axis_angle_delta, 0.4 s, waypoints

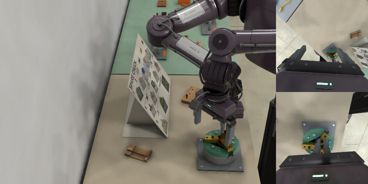R 256 -63 113, 0 0 -100, -79 62 0, 9. L 506 82 367, 0 0 -100, 0 -100 0, 110. Base. Camera 1168 626 1161, -47 -64 -61, -78 63 -5

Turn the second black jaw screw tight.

right rotation: 0.00 0.01 -1.00 15.6; gripper: 2.4
left position: 0.0 0.0 0.0; rotation: 0.04 -1.00 0.02 0.1
base: 0.0 0.0 0.0
